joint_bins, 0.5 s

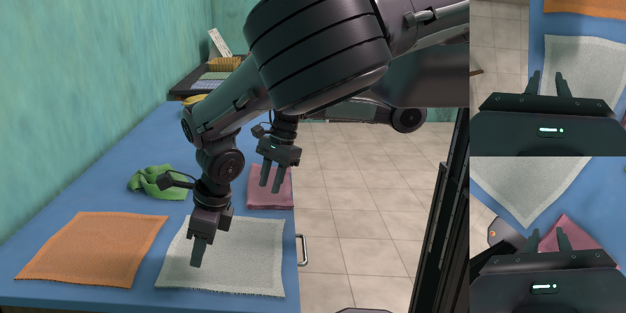R joints -19 1 -7 121 -65 -83 25, 344 -90 842, 24 16 -96, 73 -68 7, 35. L joints 84 45 -115 105 -54 -24 145, 474 191 844, 26 0 -97, -1 -100 0, 32. Torso joints 784. Base. Camera 324 715 1285, 12 -91 -41, -99 -12 -4

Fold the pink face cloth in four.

119 119 129 129 173 122 62 80 128 128 128 127 128 130 127 73 128 128 128 128
